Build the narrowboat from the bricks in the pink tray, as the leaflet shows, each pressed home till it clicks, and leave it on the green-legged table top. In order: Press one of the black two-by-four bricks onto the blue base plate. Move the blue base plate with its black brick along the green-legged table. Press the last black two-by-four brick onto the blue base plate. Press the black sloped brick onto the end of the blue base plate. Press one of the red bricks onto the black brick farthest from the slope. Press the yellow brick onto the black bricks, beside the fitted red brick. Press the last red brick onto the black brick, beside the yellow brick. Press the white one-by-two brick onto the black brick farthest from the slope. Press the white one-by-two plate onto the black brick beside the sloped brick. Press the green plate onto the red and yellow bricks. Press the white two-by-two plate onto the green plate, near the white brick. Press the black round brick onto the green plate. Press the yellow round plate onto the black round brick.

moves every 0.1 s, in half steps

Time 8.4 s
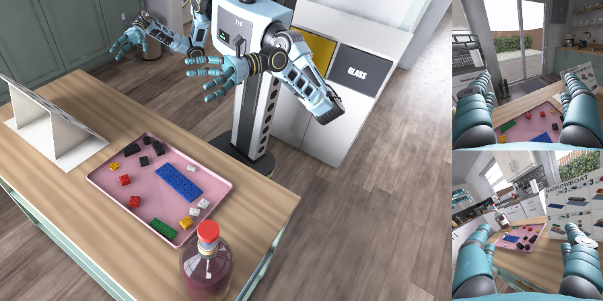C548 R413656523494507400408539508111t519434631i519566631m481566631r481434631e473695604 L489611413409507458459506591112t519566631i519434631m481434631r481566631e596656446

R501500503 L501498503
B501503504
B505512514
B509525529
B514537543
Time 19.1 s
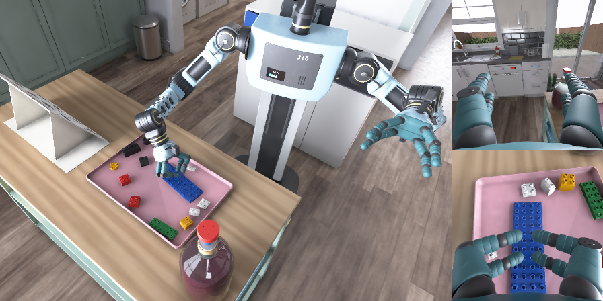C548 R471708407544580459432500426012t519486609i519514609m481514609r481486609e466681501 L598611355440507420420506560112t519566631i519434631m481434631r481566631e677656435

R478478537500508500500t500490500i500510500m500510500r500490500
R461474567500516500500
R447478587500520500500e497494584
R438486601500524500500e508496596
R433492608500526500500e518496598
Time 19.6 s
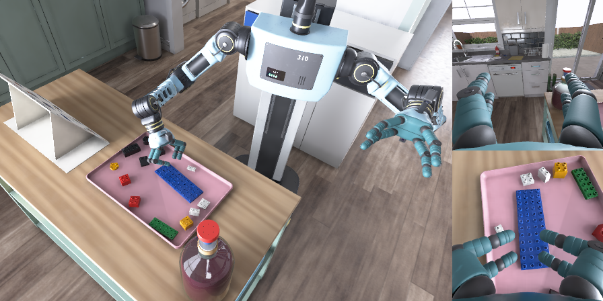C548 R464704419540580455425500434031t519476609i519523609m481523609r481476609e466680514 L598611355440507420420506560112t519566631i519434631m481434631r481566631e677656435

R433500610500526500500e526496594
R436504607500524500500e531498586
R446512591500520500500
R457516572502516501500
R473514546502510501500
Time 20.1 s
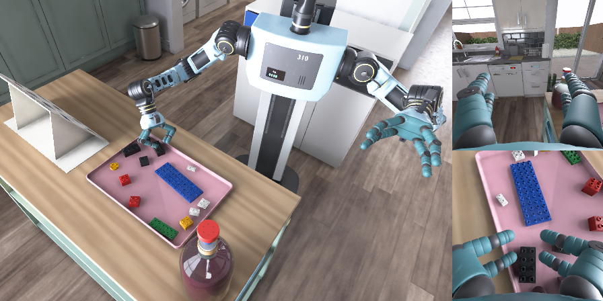C548 R452705438532579448416499446032t519476609i519524609m481524609r481476609e472679531 L598611355440507420420506560112t519566631i519434631m481434631r481566631e677656435

hold
hold
hold
hold
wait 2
R500512500
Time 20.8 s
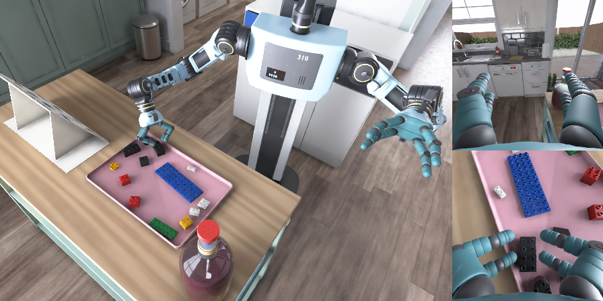C548 R450706441531580448414500448032t519476609i519524609m481524609r481476609e473679532 L598611355440507420420506560112t519566631i519434631m481434631r481566631e677656435

R500524500
R500534500
R502538501
R501530503
R501522503t500506500i500495500m500495500r500505500
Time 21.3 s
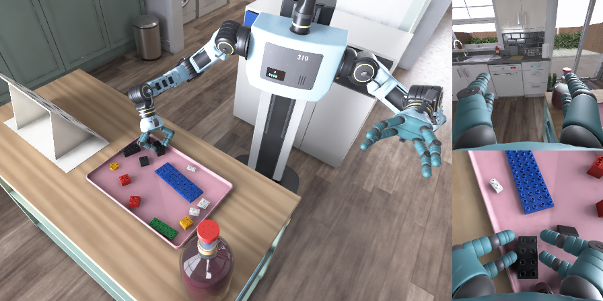C548 R450712441531580448414500448031t519476609i519524609m481524609r481476609e474680533 L598611355440507420420506560112t519566631i519434631m481434631r481566631e677656435

R499512502500502500500t500510500
Rt500505500i500495500m500495500r500505500
Rt500505500i500495500m500501500r500500499
Ri500495500m500501500r500499500
Rt500501499i500500499m500498499r500502499
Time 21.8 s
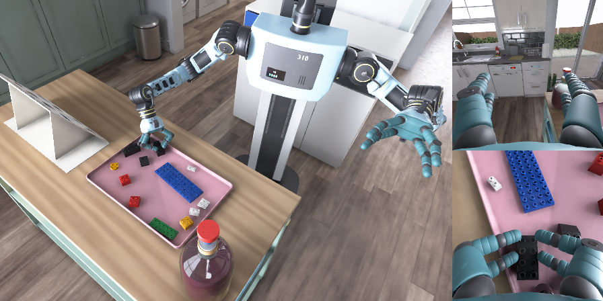C548 R450713441531580448414500449016t519485609i519517609m481522609r481478609e474680533 L598611355440507420420506560112t519566631i519434631m481434631r481566631e677656435

Rt500501498i500498498m500495498r500505498
R502498501t500501498m500494497r500506498
R502496501
R502490501m500495498
R499482502
R499470502t500501500i500499500m500496499r500504498
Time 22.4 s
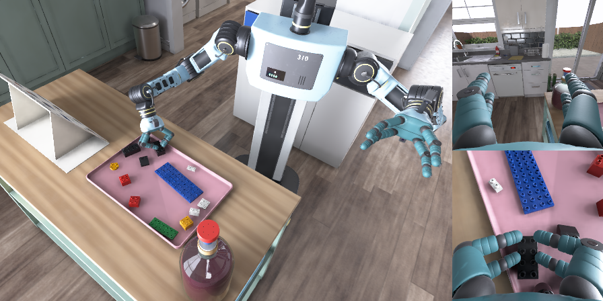C548 R450712441531580448414500449013t519486607i519515607m481518608r481482608e474680533 L598611355440507420420506560112t519566631i519434631m481434631r481566631e677656435

R499460502i500498500m500496499
R502466501t500501500
Rt500501500m500496498
Rr500504498
hold
hold
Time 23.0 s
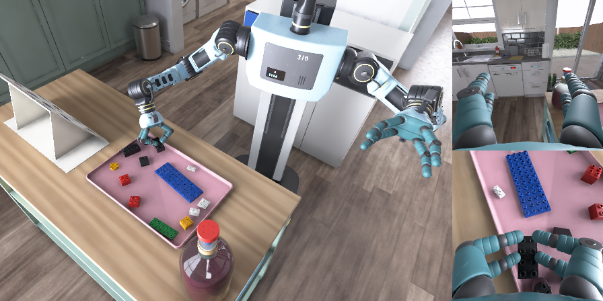C548 R450707441531580448414500449010t519487607i519513607m481518609r481482608e472679533 L598611355440507420420506560112t519566631i519434631m481434631r481566631e677656435

R512492483500494500500e493504483
R524486462500490500500
R541484434500484500500
R554486415500480500500
R563492402498476499500
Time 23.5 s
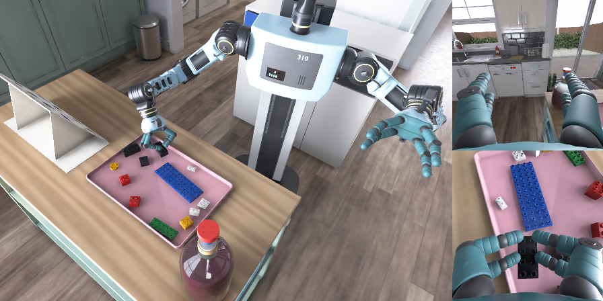C548 R455705432534580451418500443009t519487607i519513607m481518609r481482608e469679526 L598611355440507420420506560112t519566631i519434631m481434631r481566631e677656435

R567496397498474499500e475502404
R565500396498474499500e486506397
R564504400498476499500e495508396
R554512415498480499500e502506411
R543518435498484499500e508506431
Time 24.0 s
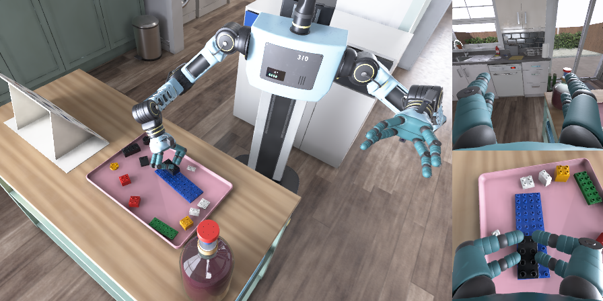C548 R467705413542580457428500431009t519487607i519513607m481518609r481482608e465680507 L598611355440507420420506560112t519566631i519434631m481434631r481566631e677656435

R527516461
hold
hold
hold
hold
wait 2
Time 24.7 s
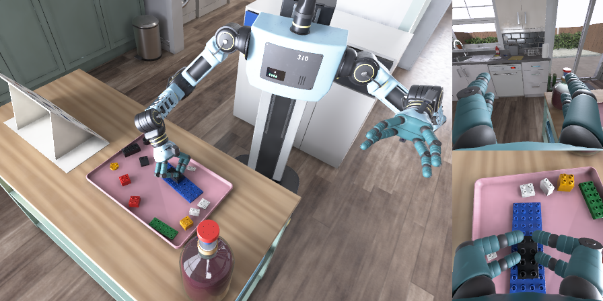C548 R471708406544579459432500427009t519487607i519513607m481518609r481482608e466680502 L598611355440507420420506560112t519566631i519434631m481434631r481566631e677656435

R502500501504502506500
R504500501507502511500
R504502501507502511500
R502504501
R501506503
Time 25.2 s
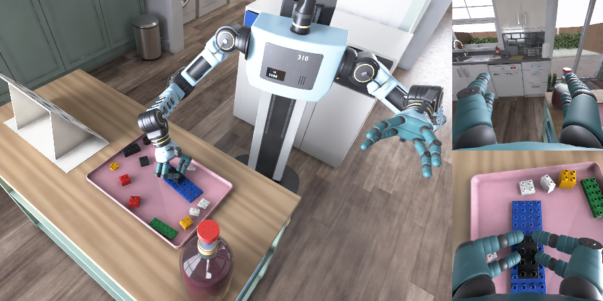C548 R472708406540583461431499427009t519487607i519513607m481518609r481482608e466680501 L598611355440507420420506560112t519566631i519434631m481434631r481566631e677656435

hold
R499502502
hold
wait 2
R499502502
R499506502
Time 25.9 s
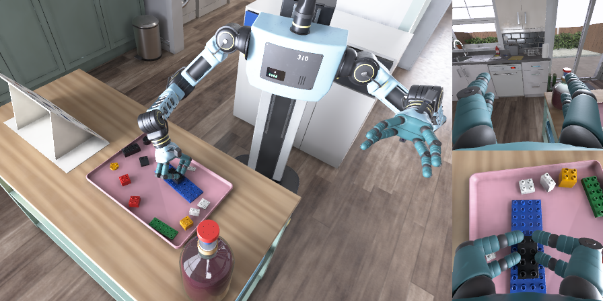C548 R471709406540583461431499428009t519487607i519513607m481518609r481482608e466680501 L598611355440507420420506560112t519566631i519434631m481434631r481566631e677656435

R502506501
R502504501
R503502503
R501502504
R498502506
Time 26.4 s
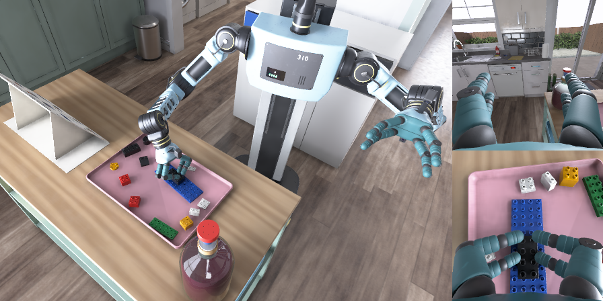C548 R472710406540583461431499428009t519487607i519513607m481518609r481482608e466680501 L598611355440507420420506560112t519566631i519434631m481434631r481566631e677656435

R497502503
R496502501
R497502497
R499506497
R502510501
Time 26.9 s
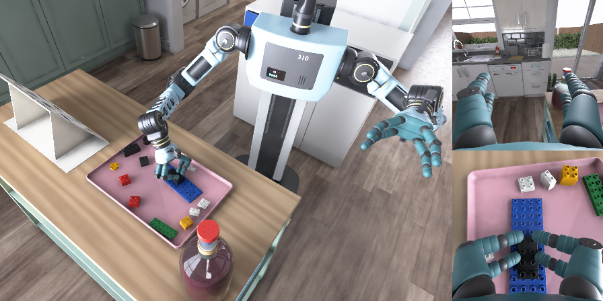C548 R471710406540583461431499428009t519487607i519513607m481518608r481482608e466680501 L598611355440507420420506560112t519566631i519434631m481434631r481566631e677656435

R501516503
R501522503
R501526503
R501530503
hold
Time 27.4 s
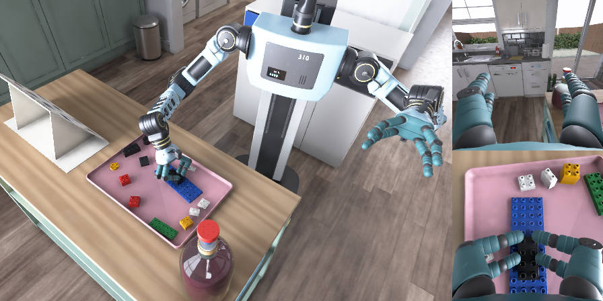C548 R471712406539583461431498428009t519487607i519513607m481519607r481482606e466680501 L599611355440507420420506560112t519566631i519434631m481434631r481566631e677656435

hold
R499512502
R499504502r500503501
R499498502
R499496502
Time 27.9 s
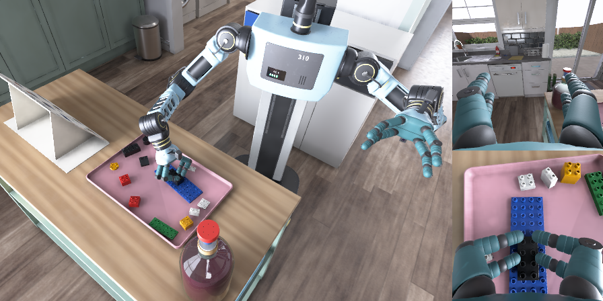C548 R471712406539584461431499428009t519487607i519513607m481518607r481482607e466680501 L599611355440507420420506560112t519566631i519434631m481434631r481566631e677656435

R501496503r500504500
hold
hold
hold
R501496503
R499492502
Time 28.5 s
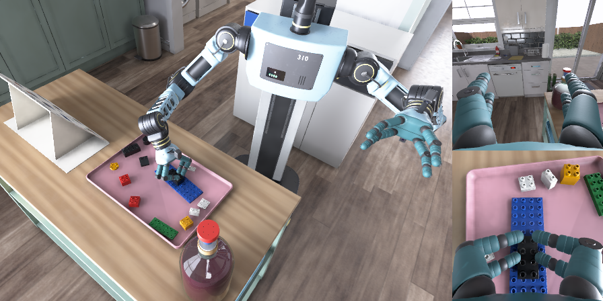C548 R471711406540583461431499428009t519487607i519513607m481518608r481482608e466680501 L598611355440507420420506560112t519566631i519434631m481434631r481566631e677656435

R499482502
R500472500e499500491
R504458501500502500500
R509446499500506500500
R522448493500516500500
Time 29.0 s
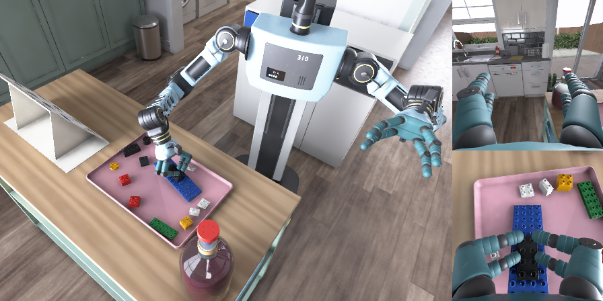C548 R472704406539583460430499429009t519487607i519513607m481518608r481482609e465679500 L598611355440507420420506560112t519566631i519434631m481434631r481566631e677656435

R537458486500526500500
R552472478500538500500
R563482474501544498500e529524489
R567488473501548498500e537528486
R570492472499550497500e541530481
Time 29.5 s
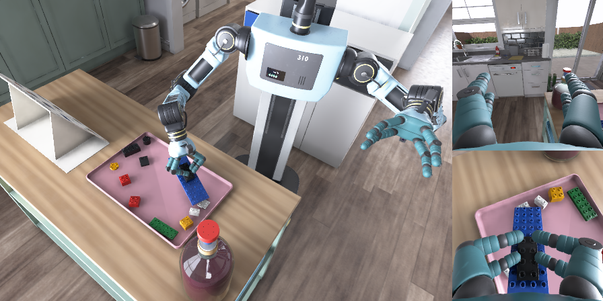C548 R483699401527583452413500450009t519487607i519513607m481518608r481482609e468682499 L598611355440507420420506560112t519566631i519434631m481434631r481566631e677656435

R569494474498550499500e544528478
R569494474498550499500e546526472
R570496476500550500500e550524467
R570496476500550500500e539516463
R568498476500550500500e524504458
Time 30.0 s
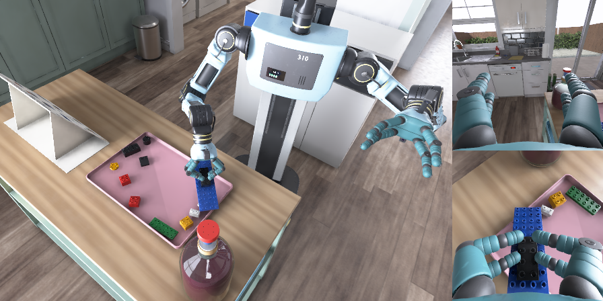C548 R496699395509584446401500484009t519487607i519513607m481518608r481482609e477687493 L598611355440507420420506560112t519566631i519434631m481434631r481566631e677656435

R568500476498550499500e511494453
R568502478498550499500e508488448
R568504478498550499500e509484439
R567506479500548500500e498468429
R567510479499548497500e489452417
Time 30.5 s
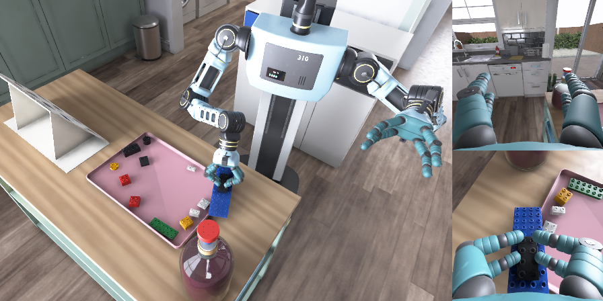C548 R510700390489583446402499518009t519487607i519513607m481518608r481482609e480685482 L598611355440507420420506560112t519566631i519434631m481434631r481566631e677656435

R564518481501548498500e489444413
R557526482499546497500e499446419
R543538488500536500500e507460441
R528548493500524500500e507474464
R513548498e502488484
